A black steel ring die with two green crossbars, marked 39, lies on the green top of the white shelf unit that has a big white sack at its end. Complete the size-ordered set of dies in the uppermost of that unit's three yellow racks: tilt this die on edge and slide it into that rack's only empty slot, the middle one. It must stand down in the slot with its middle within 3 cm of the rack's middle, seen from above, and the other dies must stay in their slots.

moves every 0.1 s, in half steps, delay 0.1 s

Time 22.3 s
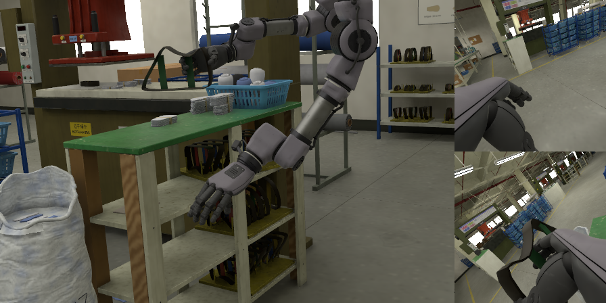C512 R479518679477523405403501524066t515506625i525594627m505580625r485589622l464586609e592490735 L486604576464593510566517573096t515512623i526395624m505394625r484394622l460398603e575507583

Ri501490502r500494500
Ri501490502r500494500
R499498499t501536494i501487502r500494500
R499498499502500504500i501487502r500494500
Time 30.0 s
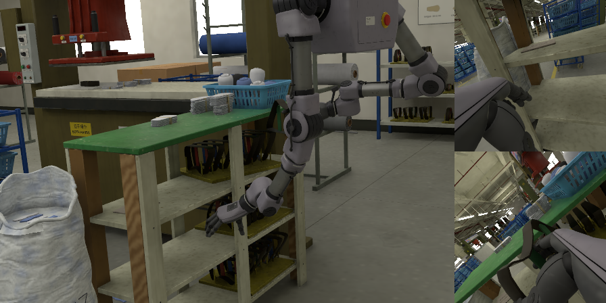C512 R561581787414520453452500588067t515506625i525596627m505580626r485589622l464586609e679553743 L491668714483593533598517501096t515512623i526395624m505394625r484394622l460398603e553570653

R499538501i503491502r498495500l500499500e500542500 L499542501e500542500
R500540500i503492502r498495500e500542500 L500544500e500544500
R500540500i503491502r498495500e501542501 L500542500e500542500
R500540500i503490502r498495500e500542500 L500544500e500542500
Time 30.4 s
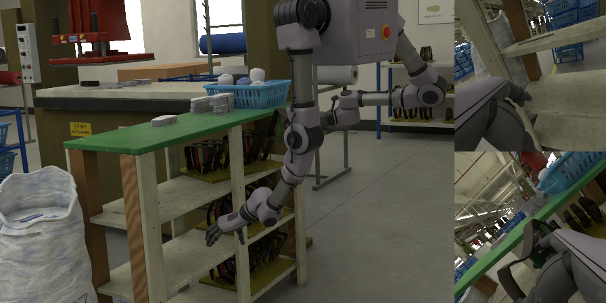C512 R561590787414520453452500588067t515507625i525597626m505580626r485589622l464585609e679562743 L491677714484593533598517501096t515512623i526395624m505394625r484394622l460398603e553579653

R499538501i503489502r498495500e500542500 L499542501e500542500
R499536501i503489502r498495500e500542500 L499540501e501542499
R499540501i503489502r498495500e500542500 L500540500e501542499
R500540500i503489502r498495500e500542500 L501542501e501542499
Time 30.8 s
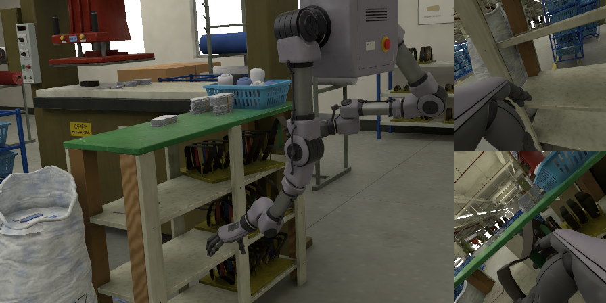C512 R561599787414520453452500588067t515507625i525597626m505580626r485589622l464585609e679570743 L491686714484593533598517500096t515512623i526395624m505394625r484394622l460398603e554588653

R500538500t501535494i503489502r498495500e500542500 L500542500e501542499
R499540501i503489502r498495500e500542500 L499544501e500544500
R499540501i503489502r498495500e500544500 L499542501e500544500
R499540501i503489502r498495500e500544500 L499542501e503544500
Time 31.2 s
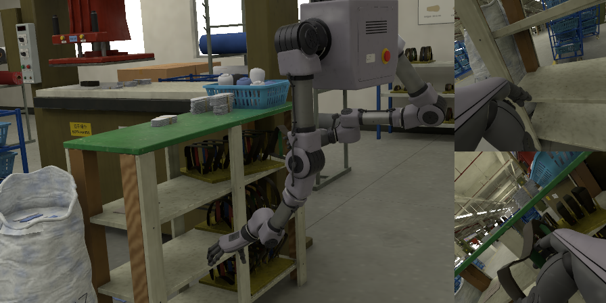C512 R561608787414520453452500588067t515507625i525597626m505580626r485589622l464585609e679580743 L491695714484593533599517500096t515512623i526395624m505394625r484394622l460398603e554597653

R500536500i503489502r498495500l500498501e503542500 L500538500e506542497
R500530500i503489502r498495500l500498501e504540501 L501534501e511542494
R500524500i503489502r498495500l500498501e503532500 L501526501e510534495
R499516501i503489502r498495500l500499500e501522501 L500518503e504522498
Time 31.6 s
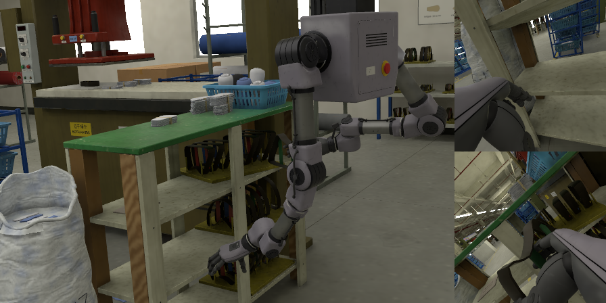C512 R561616787414520453452500588067t515507625i525597626m505580626r485589622l464585610e680588743 L491703714484593533599517501096t515512623i526395624m505394625r484394622l460398603e555606652

R499510501i503489502r498495500e499512499 L499512501e500512500
Ri503489502r498495500l499499500
Ri503489502r498495500
Ri503489502r498495500l500499500
